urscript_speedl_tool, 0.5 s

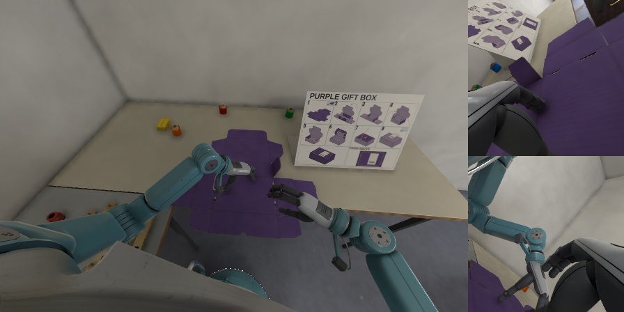R 131 445 193, -67 61 42, -52 -79 32, 62, tips 15 8 124, 21 86 125, 4 85 125. L 24 539 314, 1 100 1, -90 1 -43, 96, tips 15 12 123, 21 -106 124, 4 -106 125. Base. Head 17 50. Camera 1335, 0 77 64, 100 0 0

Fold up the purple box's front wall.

speedl(in_tool([0.047, -0.020, -0.014, -0.04, 0.01, -0.02]), a=5) # right
rq_move(89) # right
set_thumb([0.000, 0.000, 0.000]) # right
set_index([0.000, 0.000, 0.000]) # right
set_middle([0.000, 0.000, 0.000]) # right
speedl(in_tool([0.001, 0.001, 0.008, 0.00, 0.00, 0.00]), a=5) # left
rq_move(0) # left
set_thumb([0.000, 0.000, 0.000]) # left
set_index([0.000, 0.000, 0.000]) # left
set_middle([0.000, 0.000, 0.000]) # left
set_base([0.000, 0.000, 0.000])
set_head([0.00, 0.00])
